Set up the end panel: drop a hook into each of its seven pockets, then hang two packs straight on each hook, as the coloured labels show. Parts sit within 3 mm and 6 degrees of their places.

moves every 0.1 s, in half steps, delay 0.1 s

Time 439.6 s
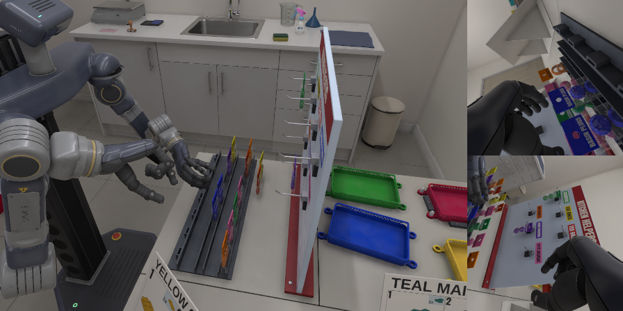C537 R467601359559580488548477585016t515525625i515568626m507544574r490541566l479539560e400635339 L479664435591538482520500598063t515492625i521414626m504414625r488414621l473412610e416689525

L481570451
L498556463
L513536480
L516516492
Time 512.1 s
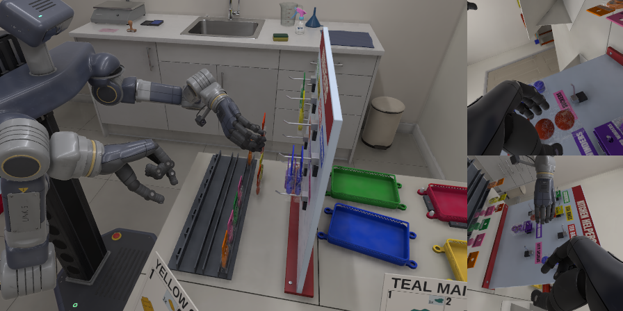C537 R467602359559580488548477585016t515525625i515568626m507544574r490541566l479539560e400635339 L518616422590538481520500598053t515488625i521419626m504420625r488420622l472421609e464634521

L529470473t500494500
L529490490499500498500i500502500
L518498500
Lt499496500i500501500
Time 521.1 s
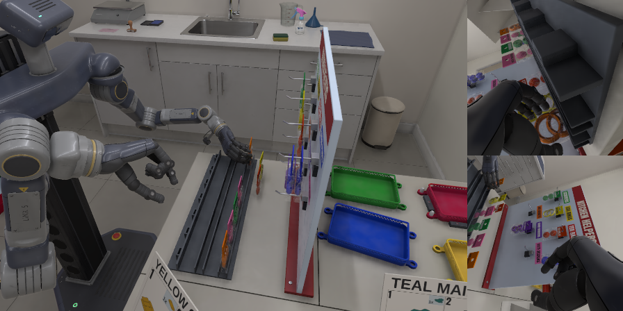C537 R467601360559580488548477585016t515525625i515568626m507544574r490541566l479539560e400635339 L515683493591538482519500598052t515488624i521420625m504420625r488421622l473421609e406678554

L497448499t499495500i500502500m500502500
L501436497t499496500l499500500
L506426486t499497500i500501500m500501500
L513418467t499497500
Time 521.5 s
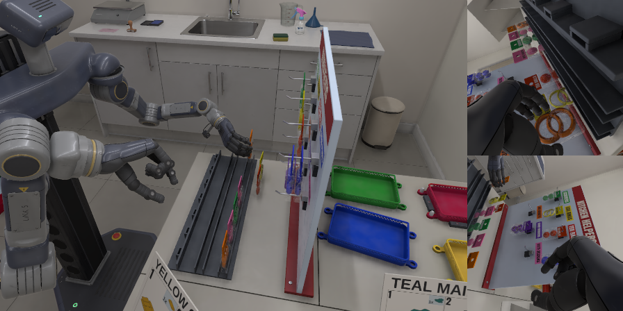C537 R467601360559580488548477585016t515525625i515568626m507544574r490541566l479539560e400635339 L515673493591538482519500598052t516488624i521421625m504421625r488422622l473423609e410674558

L521416452t498498500l501500500
L528422439499502498500
L535446425t499498500i500500501
L540470414
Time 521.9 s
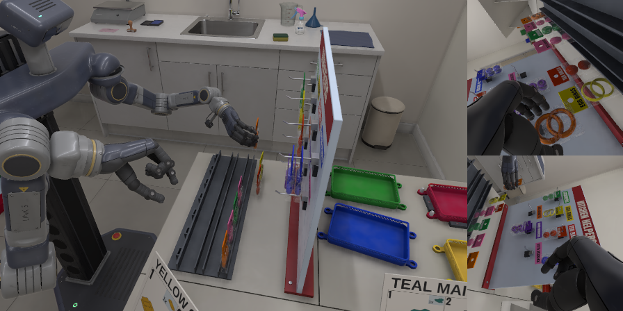C537 R467601360559580488548477585016t515525625i515568626m507544574r490541566l479539560e400635339 L520656483591538482520500598053t515489624i521421625m504421625r488422622l473422609e425663561

L546488420
L546496435
L540500463i500501499
L531500487
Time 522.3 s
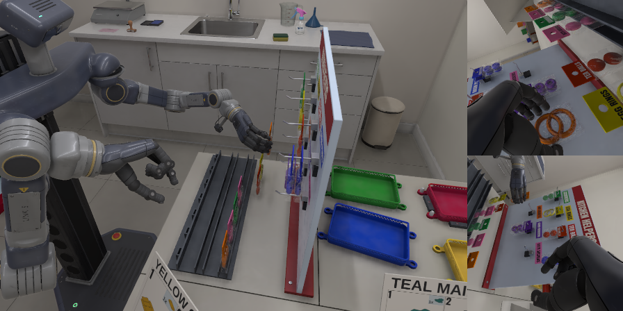C537 R467602359559580488548477585016t515525625i515568626m507544574r490541566l479539560e400635339 L530652466591538481520500598054t515489624i521420626m504421625r488422622l473422609e441656553

L517500498
hold
Lt500496500
Lt500495500i500501500
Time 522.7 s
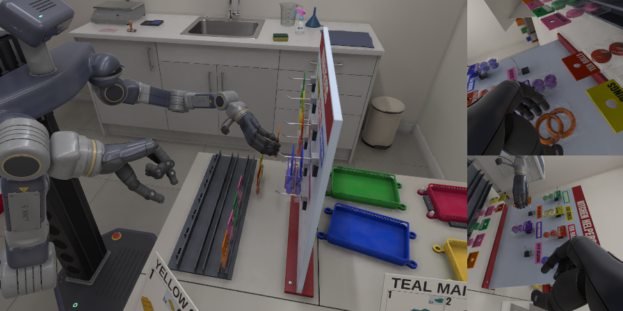C537 R467601360559580488548477585016t515525625i515568626m507544574r490541566l479539560e400635339 L535652464591537481520500598054t515489624i521421625m504421625r488422622l473422609e444655550

L500500500
L508502498501500497500t499496500
L517504494502498495500t499497500
L522508494502498495500
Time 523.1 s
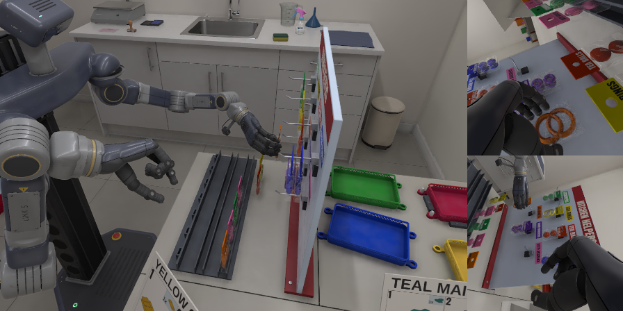C537 R467601360559580488548477585016t515525625i515568626m507544574r490541566l479539560e400635339 L536652463591536482520499598053t515489625i521420625m504421625r488422622l473422609e444655550

L520510495
L522508496
L525504497
L529502495
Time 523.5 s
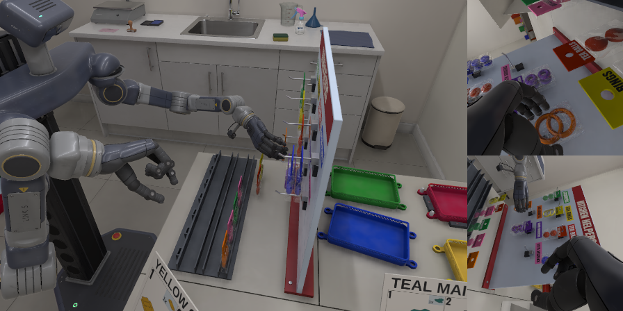C537 R467601359559580488548477585016t515525625i515568626m507544574r490541566l479539560e400635339 L541654462592535483519498598053t515489625i521421625m504421625r488422622l473422609e446654547

L530500494
L528500493
L522500496
L513500498
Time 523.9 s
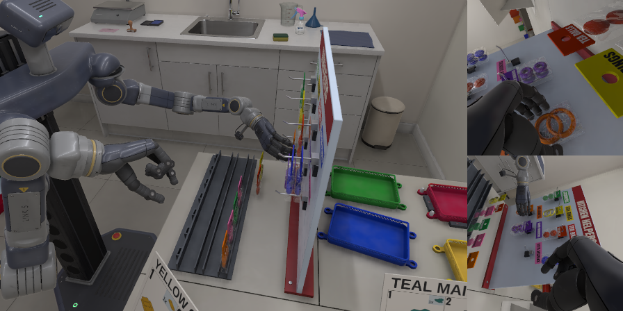C537 R467601359559580488548477585016t515525625i515568626m507544574r490541566l479539560e400635339 L548655461592535482519498598053t515489625i521421625m504421625r488422622l473422609e450653543

L503502501
hold
hold
L498500501
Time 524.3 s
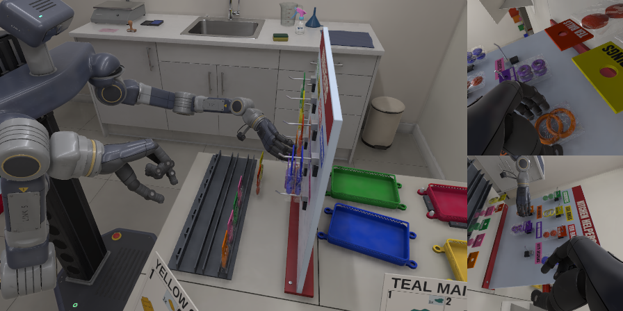C537 R467601359559580488548477585016t515525625i515568626m507544574r490541566l479539560e400635339 L550655460592535482519498598053t515489625i521421625m504421625r488422622l473422609e451653541

hold
Lt500497500
Lt500499500i500501500m500501500
Lt500501500i500499500m500499500r500499500l500499500
Lt500502500i500497500m500497500r500497500l500497500
Lt500503500i500496500m500496500r500496500l500496500
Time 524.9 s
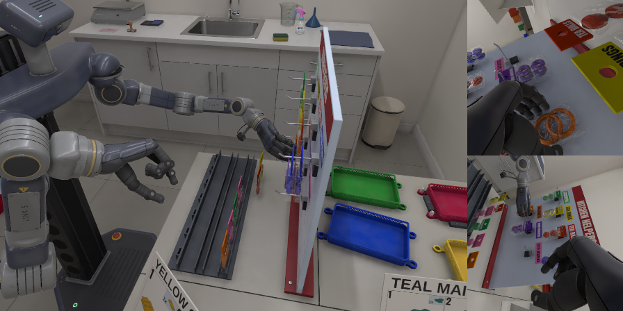C537 R467601359559580488548477585016t515525625i515568626m507544574r490541566l479539560e400635339 L550655460592535482519498598054t515490625i521421625m504421625r488421622l473422609e451653541

Lt500504500i500496500m500496500r500496500l500496500
Lt500502500i500496500m500496500r500494500l500492500
hold
L495498503t500499500
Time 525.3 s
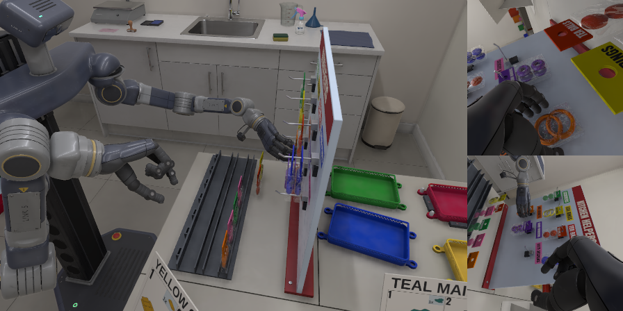C537 R467601359559580488548477585016t515525625i515568626m507544574r490541566l479539560e400635339 L550656460592535482519498598062t515493625i521416625m504416625r488416622l473416609e451653541

L482498504
L468498507
L456498510
L444500514
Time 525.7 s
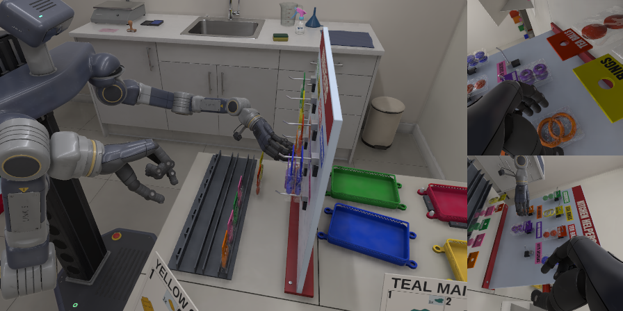C537 R467601359559580488548477585016t515525625i515568626m507544574r490541566l479539560e400635339 L545655461592535483519498598063t515492625i521414625m504415625r488413622l473412609e449654544

L428502522501502502500
L416508530500504504500
L417518540500506509500
L423530547501510511500
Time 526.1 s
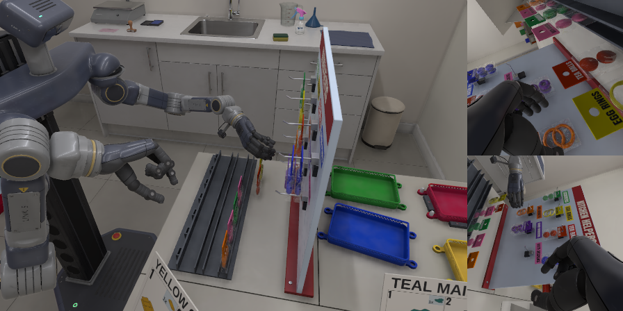C537 R467601359559580488548477585016t515525625i515568626m507544574r490541566l479539560e400635339 L529657466591537481521498598063t515492625i521414625m504415625r488413622l473412609e440658552

L435548545501510511500e434530530
L449566536500508509500e437536517
L468574522501506506500
L487570511
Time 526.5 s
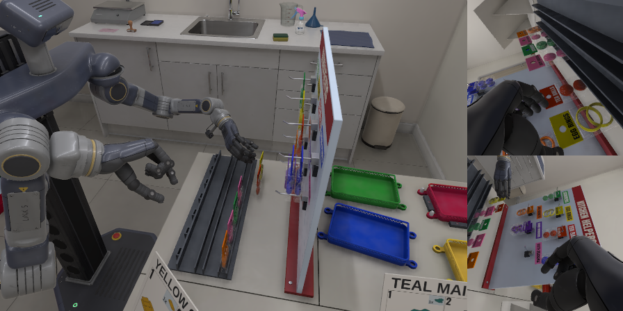C537 R467601360559580488548477585016t515525625i515568626m507544574r490541566l479539560e400635339 L516669475587542475527500596063t515492625i521414625m504415625r488413622l473412609e425666558

L505548502
L514526497
L510510497
hold
